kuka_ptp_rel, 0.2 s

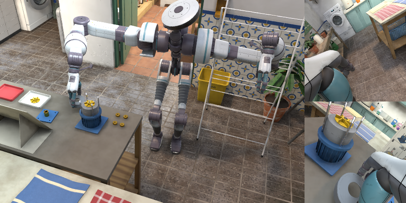R joints 113 101 -78 120 78 -54 23, 584 -550 69, 0 0 -100, 100 2 0, 60, tips 21 4 153, 22 113 155, 8 55 79. L joints -8 69 89 132 92 -98 21, 416 527 258, 0 0 -100, -100 0 0, 119, tips 21 14 152, 30 -130 154, 6 -130 154. Torso joints 295. Base. Camera 1956 128 1253, -77 -11 -63, -17 98 4

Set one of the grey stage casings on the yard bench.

R: PTP_REL {A1 -0.17, A2 -0.23, A3 -2.75, A4 -0.09, A5 -2.07, A6 2.36, A7 0.92}
R: GRIP(44.7)
L: PTP_REL {A1 -0.06, A2 -0.08, A3 -0.13, A4 -0.02, A5 -0.09, A6 0.11, A7 -0.08}
